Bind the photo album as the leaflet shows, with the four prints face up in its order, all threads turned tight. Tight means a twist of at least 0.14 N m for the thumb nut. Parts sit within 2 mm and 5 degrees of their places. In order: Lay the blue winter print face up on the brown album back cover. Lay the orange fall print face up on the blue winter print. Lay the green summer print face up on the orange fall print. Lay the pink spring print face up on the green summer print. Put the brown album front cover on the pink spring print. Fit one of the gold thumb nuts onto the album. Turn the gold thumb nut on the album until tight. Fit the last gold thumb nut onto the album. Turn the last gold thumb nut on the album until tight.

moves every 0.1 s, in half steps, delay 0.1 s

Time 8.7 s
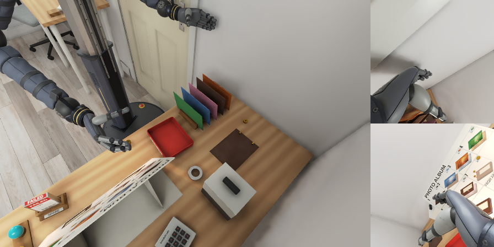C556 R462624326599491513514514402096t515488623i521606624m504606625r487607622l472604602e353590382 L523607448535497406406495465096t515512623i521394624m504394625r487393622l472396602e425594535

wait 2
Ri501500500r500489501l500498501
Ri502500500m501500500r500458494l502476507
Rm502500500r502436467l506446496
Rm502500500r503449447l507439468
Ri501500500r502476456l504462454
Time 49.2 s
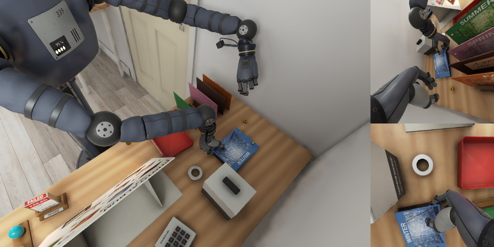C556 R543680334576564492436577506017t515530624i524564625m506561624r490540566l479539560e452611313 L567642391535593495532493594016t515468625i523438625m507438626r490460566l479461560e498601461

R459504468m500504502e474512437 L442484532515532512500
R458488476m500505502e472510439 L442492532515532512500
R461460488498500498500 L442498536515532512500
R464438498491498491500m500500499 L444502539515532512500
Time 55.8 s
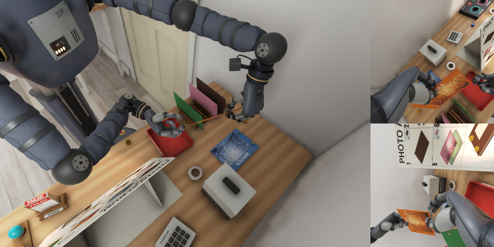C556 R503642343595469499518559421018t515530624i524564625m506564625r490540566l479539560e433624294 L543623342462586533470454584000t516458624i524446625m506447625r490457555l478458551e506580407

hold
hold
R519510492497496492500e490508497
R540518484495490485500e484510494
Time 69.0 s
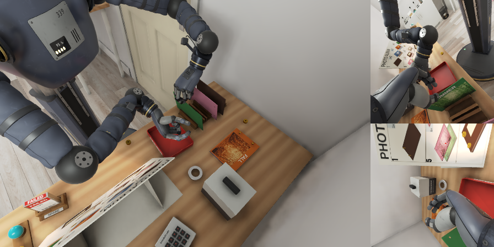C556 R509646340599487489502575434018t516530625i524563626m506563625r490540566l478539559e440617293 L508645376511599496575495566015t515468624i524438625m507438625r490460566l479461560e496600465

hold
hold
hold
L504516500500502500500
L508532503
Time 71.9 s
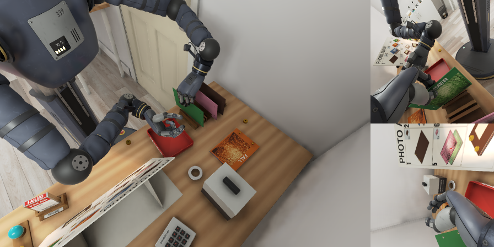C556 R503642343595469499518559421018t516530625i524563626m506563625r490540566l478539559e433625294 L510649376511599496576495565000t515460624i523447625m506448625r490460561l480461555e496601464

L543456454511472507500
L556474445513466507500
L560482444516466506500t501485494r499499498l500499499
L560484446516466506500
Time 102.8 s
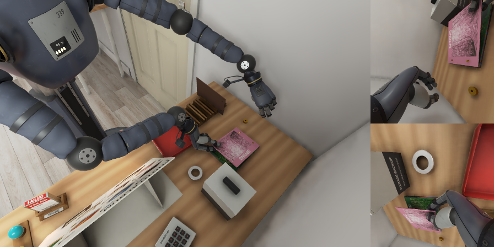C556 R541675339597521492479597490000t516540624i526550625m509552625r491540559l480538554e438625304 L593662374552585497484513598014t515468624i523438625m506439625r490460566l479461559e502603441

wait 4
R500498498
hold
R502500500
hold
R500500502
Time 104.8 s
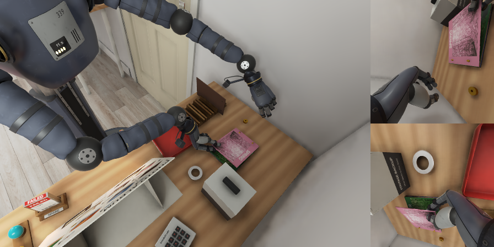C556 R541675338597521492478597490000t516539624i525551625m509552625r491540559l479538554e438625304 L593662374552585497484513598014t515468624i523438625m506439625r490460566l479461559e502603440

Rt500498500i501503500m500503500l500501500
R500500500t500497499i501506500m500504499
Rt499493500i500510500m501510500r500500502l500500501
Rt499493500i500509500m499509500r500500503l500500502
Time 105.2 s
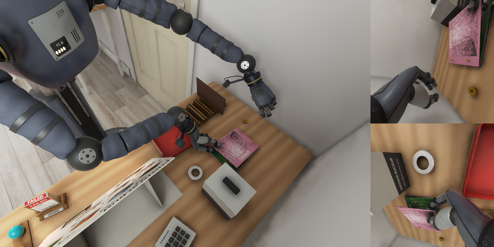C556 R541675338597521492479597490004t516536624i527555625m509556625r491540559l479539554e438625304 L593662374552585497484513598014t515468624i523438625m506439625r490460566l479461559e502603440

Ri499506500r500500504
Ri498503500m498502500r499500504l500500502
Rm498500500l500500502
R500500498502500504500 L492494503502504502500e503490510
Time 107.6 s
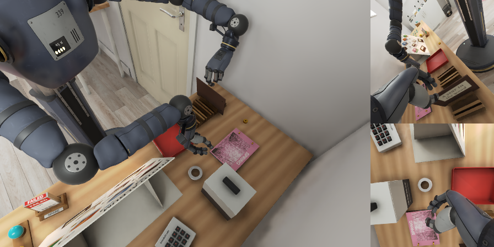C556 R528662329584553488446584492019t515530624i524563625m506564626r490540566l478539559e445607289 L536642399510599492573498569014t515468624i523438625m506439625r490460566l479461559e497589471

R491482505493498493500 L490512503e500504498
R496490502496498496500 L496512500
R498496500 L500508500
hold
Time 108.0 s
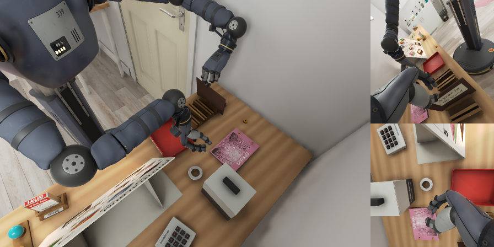C556 R527658330587548487451586487019t515530624i524563625m506564626r490540566l478539559e444606288 L534644400507599493575499566014t515468624i523438625m506439625r490460566l479461559e497589472

hold
hold
L502516500500502500500
L506532501
L506538501
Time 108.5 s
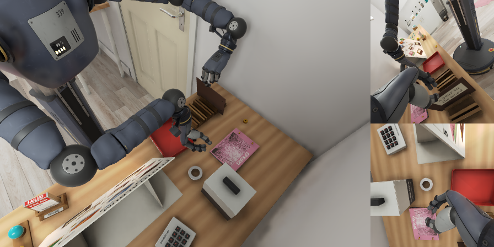C556 R527658330587548487451586487019t515530624i524563625m506564626r490540566l478539559e444606288 L534647400507599493576499565014t515468624i523438625m506439625r490460566l479461559e497591470

L508534501
L506532501
L504528500
L502522500
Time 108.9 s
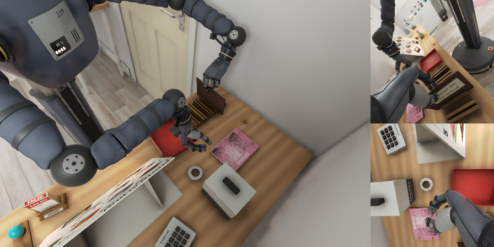C556 R527658330587548487450586487019t515530624i524563625m506564626r490540566l478539559e444606288 L536653400507599493576499565014t515468624i523438625m506439625r490460566l479461559e497593469

L502516500
L502508500
hold
L500500500
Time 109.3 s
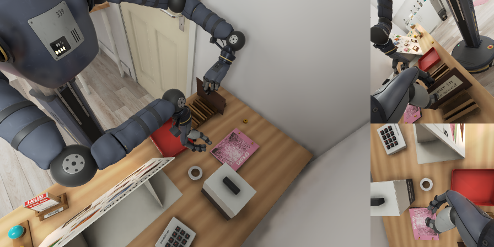C556 R527658330587548487450586487019t515530624i524563625m506564626r490540566l478539559e444606288 L536657400507599493576499565014t515468624i523438625m506439625r490460566l479461559e497594468

hold
R500500500498500498500 Lt500496500i500504500m501503500
R498504502493496493500 Lt500495500i500505500m501504500
R496508504487494489500 Li500505500m500504500
R496512504482490484500 Lt500495500i500506500m500505500
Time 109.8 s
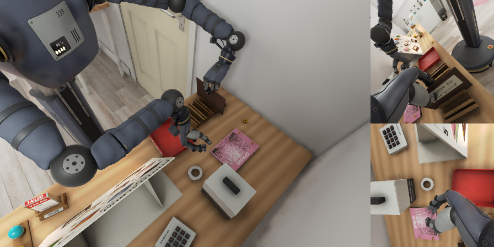C556 R527659330588545487454587483019t515530624i524563625m506564626r490540566l478539559e444607288 L537657400507599493576499565007t515464624i524442626m507442625r490460566l479461559e497594468

R493512505478488482500 Lt500496500i500506500m500505500
R489508507476488479500 Lt500496500i500506500m500505500
R487504509476488477500 Lt500499500i500502499m500502500
R485500511476490477500 Lt501493498i499504498m499502499r500500499
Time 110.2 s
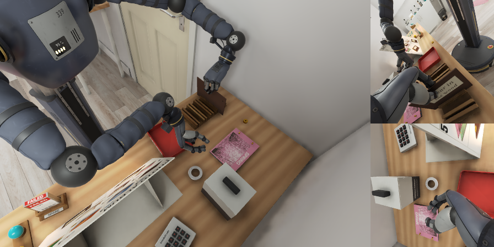C556 R525660332595529488469588465019t515530624i524563625m506564626r490540566l478539559e443609288 L536657400507599493576499565000t515462625i524447627m507446626r490460566l479461559e497594468

R483496512476490475500 Lt502486494i498507496m499504497r500500497l501500498
R480490514476492475500 Lt502480492i498507496m499506496
R476484516478494476500 L500498498r500500497l501499497
R472480517478494476500 L498480498i498510496m500508496r500500497
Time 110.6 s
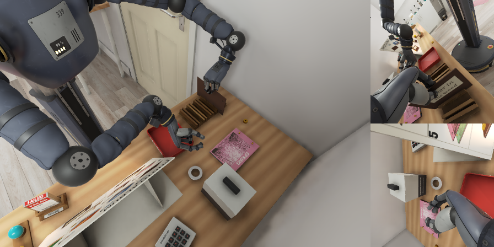C556 R522658335599510491487585448019t515530624i524563625m506564626r490540566l478539559e442611289 L537657400507599493576499565000t515460624i524447626m506447624r490460563l479461557e497594468

R468476517476494475500 L496456498t502483494m500508497l500500498
R462472518476496475500 L495428493r500500497l500500498
R458468518477498473500 L495414487502496500500e507464509
R456464518477500473500 L499430472508484503500r500500497l500499498
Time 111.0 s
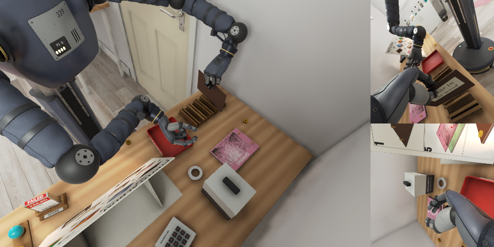C556 R513651339599487496506573432019t515530624i524563625m506564626r490540566l478539559e442613292 L536643399508599493575499566000t515460624i525448626m507447625r490460560l479460554e498589470

R456462518478500476500e489524513 L503456454514472505500
R460468514482502480500e477534510 L506476442515468508500t502482493m499508496r500499498l500499498
R467476509486502482500e477532508 L508482442516466506500
R479484506489502489500e481522504 L508484442516466506500
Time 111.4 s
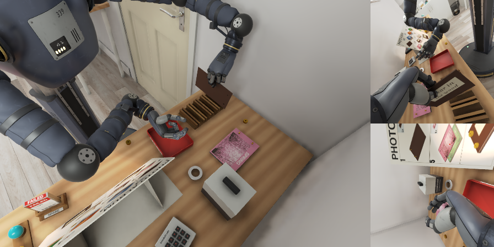C556 R505644342596473498516563424019t515530624i524563625m506564626r490540566l478539559e440617294 L537637390504600504561495579000t515460624i525448626m506447625r491459558l479459552e501587465

R487490505495500493500e486516503 L508484444514466505500r499499499l500499499
R494494501498500496500e488512501 L510484445514466505500
R498498500498500498500e490512501 L507486446516466506500
Re494508501 L508484444516466506500t503482493r500499499
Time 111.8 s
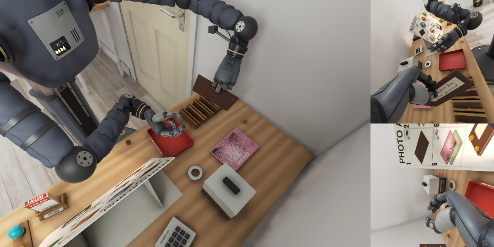C556 R503641343595469499518559421019t515530624i524563625m506564626r490540566l478539559e436621294 L538633377495599517536486592000t515460624i525448626m506447625r490458557l478458551e506584453

L508484444516466506500
L507484446516466506500
L509484447516466506500
L510486445514466505500
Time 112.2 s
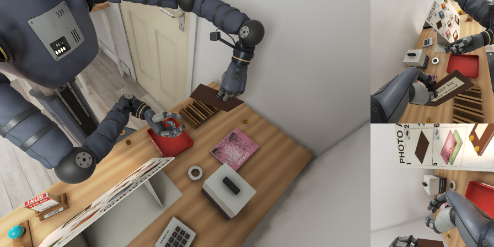C556 R503641343595468499519558421019t515530624i524563625m506564626r490540566l478539559e436622294 L540630366487596525516477596000t515460624i525448626m506447625r490458556l478458551e509582444

L508486444514466503500
L507484446516466504500
L507484446516466506500
L509486447516466506500
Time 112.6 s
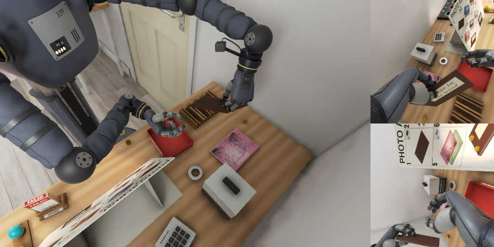C556 R503641343595468499519558421019t515530624i524563625m506564626r490540566l478539559e436622294 L541627355476592531492467594000t515460624i525448626m506447625r490458556l478458551e510578430

L509486449514468505500
L506486456512474503500
L503490468510480503500
L502494480506486503500
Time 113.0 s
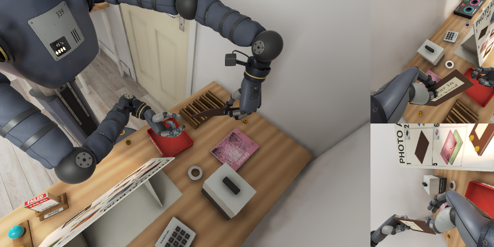C556 R503641343595468499519558421019t515530624i524563625m506564626r490540566l478539559e436622294 L543624345465588533474457586000t515460624i525448626m506447625r490458556l478458551e509574415

L503496488504492500500
hold
L500500498
L498500500500500500500
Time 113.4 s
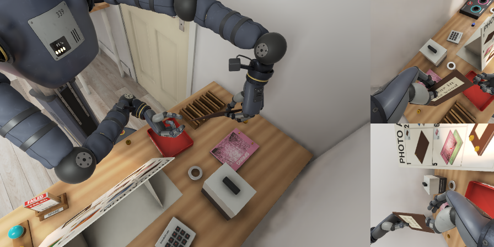C556 R503641343595468499519558421019t515530624i524563625m506564626r490540566l478539559e436622294 L543623342463587533469455584000t515460624i525448626m506447625r490458556l478458551e508573410

hold
hold
hold
R516488498492504503500e500500504
R533476495485506507500e501502506
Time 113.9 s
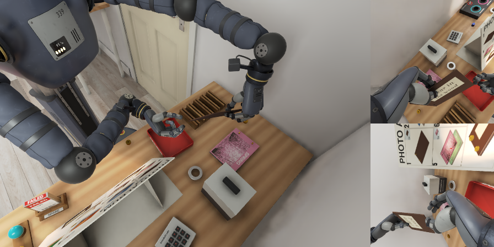C556 R503641343595469499518558420019t515530624i524563625m506564626r490540566l478539559e436622294 L543623342463587533469454584000t515460624i525448626m506447625r490458556l478458551e508573410

R544476498487504507500e501504508 L500500500
R546482499e499506508
R540488498e503502508
R528492499 Lt504482493i496510496m499509495r500499500
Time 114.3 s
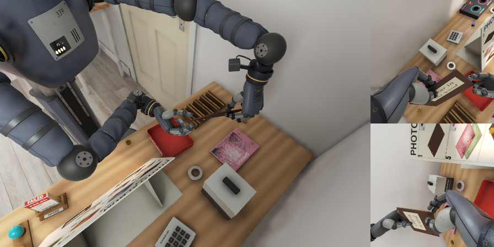C556 R513637342596472499514552416019t515530624i524563625m506564626r490540566l478539559e436622296 L543623342463587533469455584000t515460624i525448626m506447625r490458556l478458551e508573410

R514494499
hold
hold
Rt500503501i500496500m500495500
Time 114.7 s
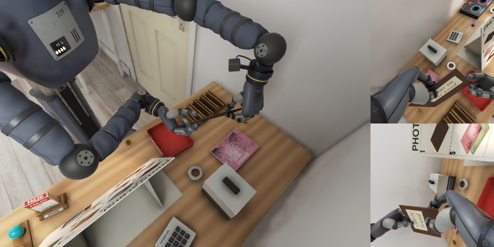C556 R515636342596472499514552416019t515530624i524563625m506564626r490540566l478539559e437622297 L543623342463587533469455584000t515460624i524448626m506447625r490457556l478458551e508573410

Ri500495500m500494500
Rt500504500i500495500m500494500
Rt500506500i500494500m500494500
Rt500506500i500494500m500494500
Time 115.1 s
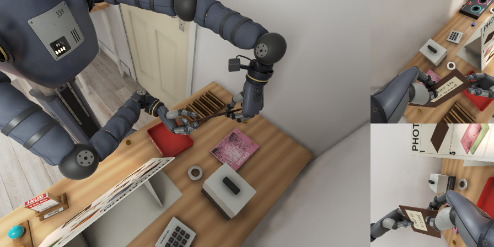C556 R515636342596472499514552416008t515534625i524558626m506557626r490540566l478539559e437622297 L543623342463587533469454584000t515460624i524448626m506447625r490457556l478458551e508573410

Rt500505500i500494500m500494500
Rt500506499i500495499m500495499
Rt500503499i500498499m500498499
Rt501513495i498495497m500494496r500500499l501501499
Rt502523491i497490496m499490494r500500497l501501498
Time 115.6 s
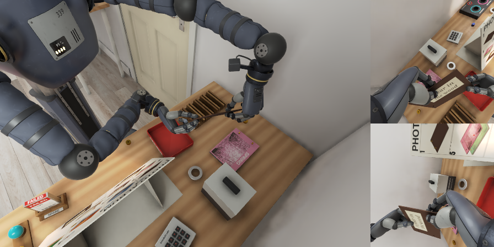C556 R515636342596472499514552416000t516538625i524553626m506553626r490540566l478539559e437622297 L543623342463586533469454584000t515460624i524448626m506447625r490457556l478458551e508573410

Rt503528487i496486494m498486492l501501497
Rl501499497
Rr500500499l501498497
hold
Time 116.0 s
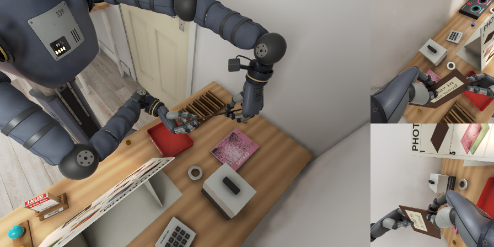C556 R515636342596472499514552416000t516540624i523553625m509552625r490540563l479540556e437622297 L543623342463586533469454584000t515460624i524448626m506447625r490457556l478458551e508573410

hold
Rm496488493 Lt503482493i498509496m500508496
hold
hold
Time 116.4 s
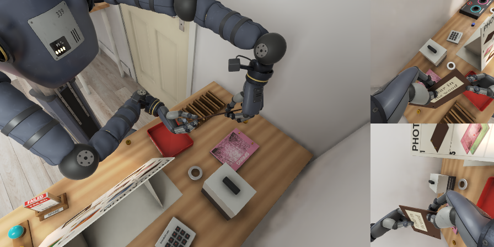C556 R515636342596472499514552416000t516540624i522553625m508552625r490540562l479538554e437622297 L543623342462586533469454584000t515460624i524448626m506447625r490457556l478458551e508573410

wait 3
Lt501491497i499505498m499504498
Lt499500500i500501500m500501500
Lt500502500i500499500m500499500
Lt500503500i500497500m500497500
Lt500503500i500496500m500496500
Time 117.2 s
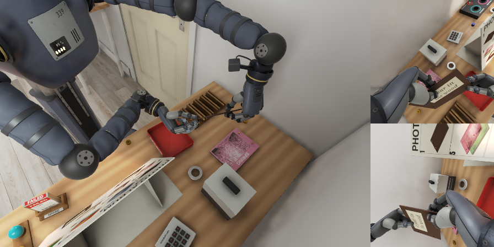C556 R515636342596472499514552416000t514540624i522553625m504552625r490540562l479538554e437622297 L543623342463587533469454584001t515462625i525447626m507446625r490457556l478458551e508573410

Lt500506500i500491500m500493500r500501502l500501501
Lt500504500i499493500r500500504l500500503
Lr500501504l500501504
hold
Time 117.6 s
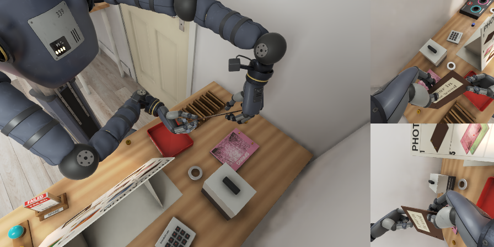C556 R515636342596472499514552416000t514540624i522553625m504552625r490540562l479538554e437622297 L543623342463587533469455584013t515467625i524439626m507440625r490458558l478459552e508573410

Lr500503504l501503504
L507488495r500502504l501502503
L518468486m499500501r500501504l501501503
L530452485498502496500r500500502
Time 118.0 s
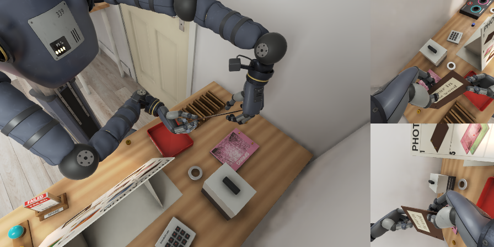C556 R515636342596472499514552416000t514540624i522553625m504552625r490540562l479538554e437622297 L544623342462586533469454584015t515468625i523438626m507439625r490460563l479461557e507573409

L542448498493504485500m499500500r500500502l500500502
R504504500504500502500 L550464521490508477500l500500501
R512512501512500505500 L554490542489510471500e523494569
R520522500519500508500 L553520548487510469500e521512587
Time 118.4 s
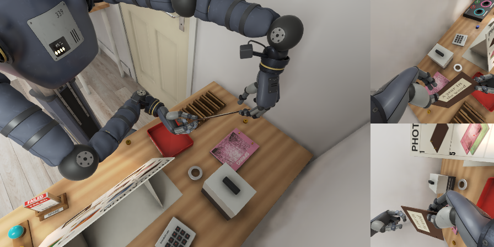C556 R516636342596473498513555417000t514540624i522553625m504552625r490540562l479538554e437622297 L554613343475592530468463587015t515468625i523438626m506439625r490460566l479461560e508567410

R525530494525500511500 L551548547487510469500e515528590
R529534491529500513500 L550568545487512469500
R529534489531500515500 L548576545487512469500
R529534493531500515500 L548578545487510469500
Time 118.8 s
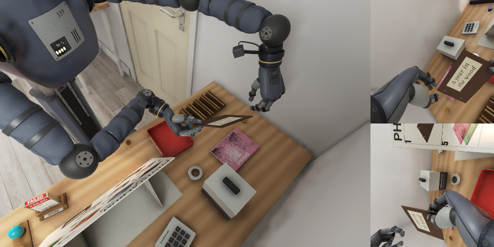C556 R521643341598481494509568427000t514540624i522553625m504552625r490540562l479538554e436624297 L565622352497597523468477592015t515468625i523438626m506439625r490460566l479461560e510572424

R529534495531502513500 L549578547487510469500
R531534493531502513500 L549578547485510468500
R531534491531500515500 L550580545487512467500
R529532489531500515500 L550580545487512467500e484548537
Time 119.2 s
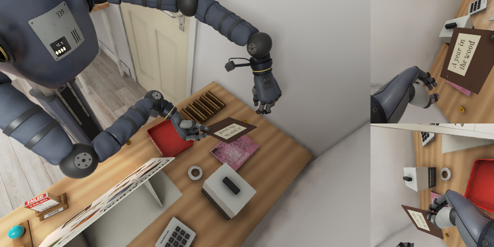C556 R529652339599495490499585448000t514540624i522553625m504552625r490540562l479538554e436624298 L578642363524596512473495596015t515468625i523438626m506439625r490460566l479461560e508586439

R529532491531500513500 L550580545487510469500
R529534491531500513500 L546572543489508471500
R529536491531500515500 L535558534490508477500
R527532491527500513500 L526538523494506483500
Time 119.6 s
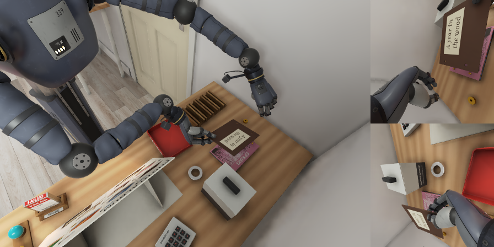C556 R534659337599507490490594466000t514540624i522553625m504552625r490540562l479538554e436624298 L588656371544590502479507598015t515468625i523438626m506438625r490460566l479461560e505595442

R521528494521500510500 L515524514497504490500
R513524495514500505500 L507512507499502494500
R504518498
R500512500502498500500 L500502500
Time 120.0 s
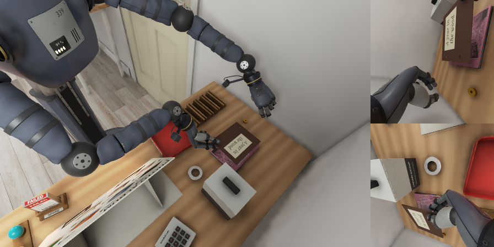C556 R539666336598516491483597481000t514540624i522553625m504552625r490540562l479538554e437623299 L592662374551586498483512598015t515468625i523438626m506438625r490460566l479461560e503601442

R500506500
hold
hold
hold
